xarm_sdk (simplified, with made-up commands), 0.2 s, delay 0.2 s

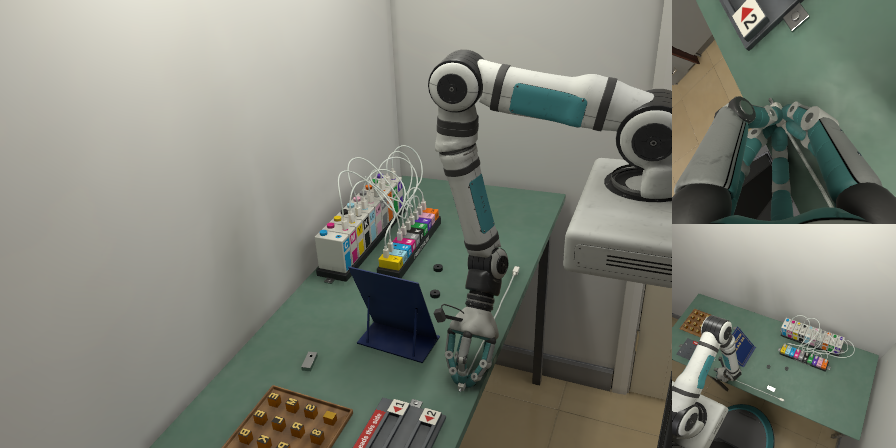R 351 170 812, 1 63 -78, -1 -78 -63, 8, tips 0 -15 144, 11 -7 149, 9 4 142, -10 4 141, -12 -7 149. Base. Camera 23 1170 1775, 45 -75 -48, -88 -46 -10
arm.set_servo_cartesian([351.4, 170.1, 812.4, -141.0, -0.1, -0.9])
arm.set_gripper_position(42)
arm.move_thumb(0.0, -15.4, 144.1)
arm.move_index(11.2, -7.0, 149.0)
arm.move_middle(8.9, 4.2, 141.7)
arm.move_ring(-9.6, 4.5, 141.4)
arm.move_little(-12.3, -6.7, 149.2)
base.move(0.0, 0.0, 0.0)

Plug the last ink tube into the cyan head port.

arm.set_servo_cartesian([351.7, 174.2, 842.1, -140.5, -0.1, -1.0])
arm.set_gripper_position(0)
arm.move_thumb(0.0, -5.0, 139.3)
arm.move_index(-12.7, 4.5, 131.4)
arm.move_middle(-0.4, -0.9, 136.1)
arm.move_ring(0.0, -0.6, 135.5)
arm.move_little(12.9, 5.0, 131.4)
base.move(0.2, -0.1, 0.0)
